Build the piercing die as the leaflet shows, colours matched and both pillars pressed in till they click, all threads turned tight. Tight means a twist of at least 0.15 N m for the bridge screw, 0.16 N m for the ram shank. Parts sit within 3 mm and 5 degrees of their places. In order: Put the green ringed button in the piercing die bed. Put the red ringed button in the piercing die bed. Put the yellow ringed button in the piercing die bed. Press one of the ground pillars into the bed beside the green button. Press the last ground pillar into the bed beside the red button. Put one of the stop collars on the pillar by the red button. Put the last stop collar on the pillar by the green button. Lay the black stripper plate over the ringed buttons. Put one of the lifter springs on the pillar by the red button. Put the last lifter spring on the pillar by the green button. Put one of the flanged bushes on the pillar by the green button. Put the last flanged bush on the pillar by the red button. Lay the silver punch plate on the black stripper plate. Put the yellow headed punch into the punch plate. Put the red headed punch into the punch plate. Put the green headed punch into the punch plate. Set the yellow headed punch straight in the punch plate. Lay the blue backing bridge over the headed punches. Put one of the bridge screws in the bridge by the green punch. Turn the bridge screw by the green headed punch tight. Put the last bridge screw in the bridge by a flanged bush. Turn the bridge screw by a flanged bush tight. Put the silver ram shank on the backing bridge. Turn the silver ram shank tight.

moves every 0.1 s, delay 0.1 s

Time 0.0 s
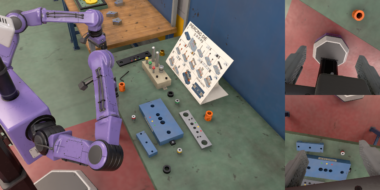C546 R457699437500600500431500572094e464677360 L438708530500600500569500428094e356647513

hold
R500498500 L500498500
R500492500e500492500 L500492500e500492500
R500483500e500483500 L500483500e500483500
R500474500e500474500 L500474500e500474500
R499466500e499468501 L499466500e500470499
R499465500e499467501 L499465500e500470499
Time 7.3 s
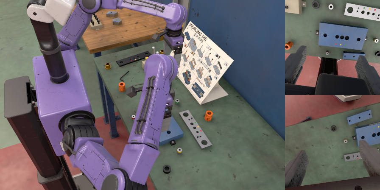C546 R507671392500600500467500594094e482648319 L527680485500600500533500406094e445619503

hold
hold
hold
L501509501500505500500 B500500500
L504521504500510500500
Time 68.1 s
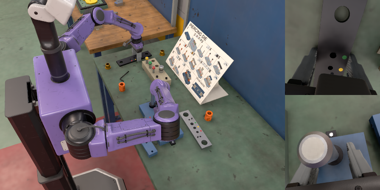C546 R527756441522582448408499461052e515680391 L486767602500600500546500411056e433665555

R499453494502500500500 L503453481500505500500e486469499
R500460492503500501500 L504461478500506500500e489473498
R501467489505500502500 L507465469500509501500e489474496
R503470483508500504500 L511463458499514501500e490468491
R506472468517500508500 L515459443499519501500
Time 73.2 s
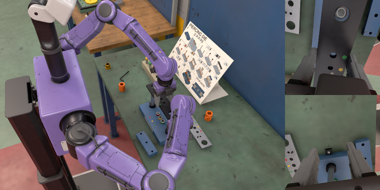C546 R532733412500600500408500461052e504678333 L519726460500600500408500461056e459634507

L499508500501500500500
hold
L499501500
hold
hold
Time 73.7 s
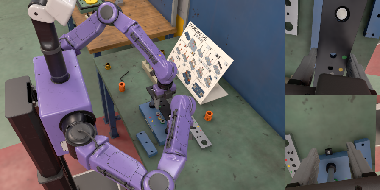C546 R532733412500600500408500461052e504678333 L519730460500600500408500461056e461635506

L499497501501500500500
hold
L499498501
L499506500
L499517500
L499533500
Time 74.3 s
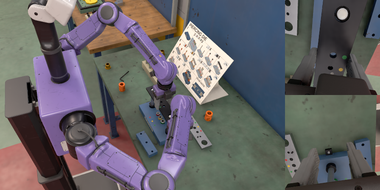C546 R531733412500600500408500461052e504678333 L519732460500600500408500461056e461636506

L499545500
L499549500e517526495
L499548501e516527496
L499538501e513523496
L499528501e509517496
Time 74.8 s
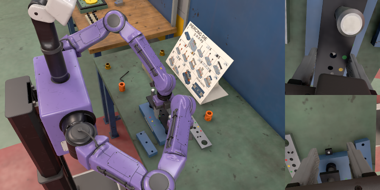C546 R532733412500600500408500461052e504678333 L519749460500600501408500461056e466643504

L499515500e505509497
Le502503498
hold
hold
hold
L499500500500500500516
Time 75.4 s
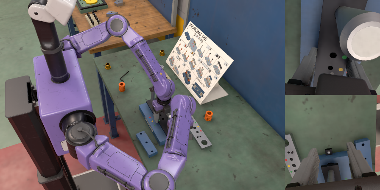C546 R532733412500600500408500461052e504678333 L519755460500600500408500461056e469648503

hold
hold
hold
L500496501
L500486501
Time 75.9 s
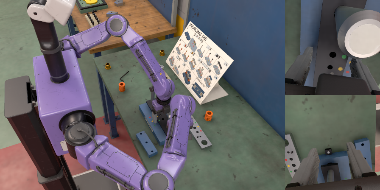C546 R531733412500600500408500461052e504678333 L519755460500600500408500461072e469648503

L497472504
L491456510500499500500
L482446521500497500488
L472442533500496500500
L464445542500495500500
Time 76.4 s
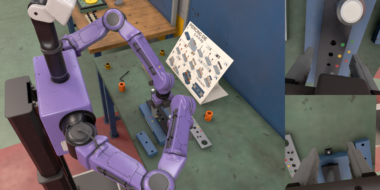C546 R531733412500600500408500461052e504678333 L517744462500600500408501460060e464641506

L460449547500495500500e447462542
L462458543500495501500
L470471534500496501500
L476483527500497501500
L479492524500497501500
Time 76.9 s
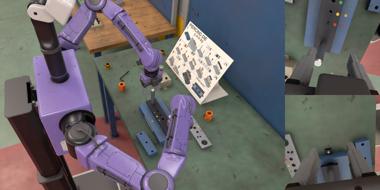C546 R531733412500600500408500461052e504678333 L504726478501600500411501455060e446626521

L481498523
L482502521500498501500
L479509525500497501500
L471517534500496500500e477503523
L462526544500495500500e471506529
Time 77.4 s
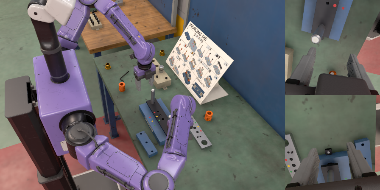C546 R531733412500600500408500461052e504678333 L497724487500600500412500452060e438624527

L455533552500494500500e465509534
L452536556500494500500e462511534
L450538558500493501500e461514532
L451538557500493501500e459516531
L451538556500493501500e459517527
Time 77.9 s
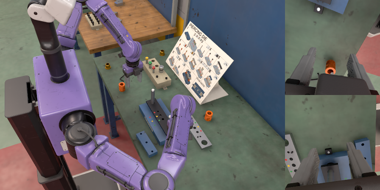C546 R531733412500600500408500461052e504678333 L481736507501600500416500445060e425628539

L456534550501494500500e463516522
L465527540501496500500
L476518527501497500500
L487509515
hold
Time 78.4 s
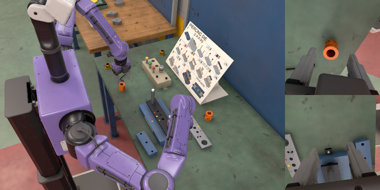C546 R531732412500600500408500461052e504678333 L466748525501600499421500439060e411634548

hold
hold
hold
hold
hold
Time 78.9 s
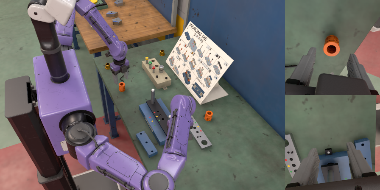C546 R531733412500600500408500461052e504678333 L464749526500600500421500439060e410634549

L501500501
hold
hold
hold
hold
L500507500
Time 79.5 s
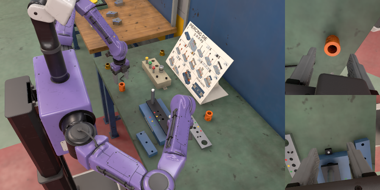C546 R531733412500600500408500461052e504678333 L465749527500600500421500439060e410634549

L500515500
L501524500
L501528500e521515506
L501527500
L500522500
